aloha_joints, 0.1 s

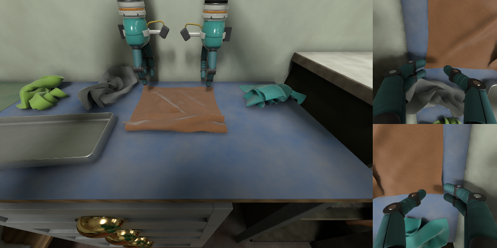R joints 86 16 -67 35 78 -84 34, 603 -68 869, 0 0 -100, 100 1 0, 35, tips 0 -26 145, 12 25 146, -12 25 146. L joints 102 26 -120 46 130 -64 29, 605 127 874, 2 0 -100, -100 1 -2, 34, tips 0 26 146, 12 -26 147, -12 -25 147. Torso joints 487. Base. Head 0 43. Camera 191 0 1049, 73 0 -68, 0 -100 0
[1.779, 0.447, -2.094, 0.803, 2.265, -1.110, 0.503, 0.27, 0.000, 0.026, 0.146, 0.012, -0.026, 0.147, -0.012, -0.025, 0.147, 1.499, 0.287, -1.162, 0.610, 1.368, -1.472, 0.594, 0.27, 0.000, -0.026, 0.145, 0.012, 0.025, 0.146, -0.012, 0.025, 0.146, 0.487, 0.000, 0.000, 0.000, -0.001, 0.749]

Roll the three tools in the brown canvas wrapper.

[1.749, 0.423, -2.087, 0.760, 2.256, -1.104, 0.491, 0.27, 0.000, 0.027, 0.146, 0.012, -0.025, 0.147, -0.012, -0.025, 0.147, 1.483, 0.277, -1.165, 0.594, 1.356, -1.447, 0.586, 0.27, 0.000, -0.026, 0.145, 0.012, 0.025, 0.146, -0.012, 0.025, 0.146, 0.487, 0.000, 0.000, 0.000, -0.001, 0.749]
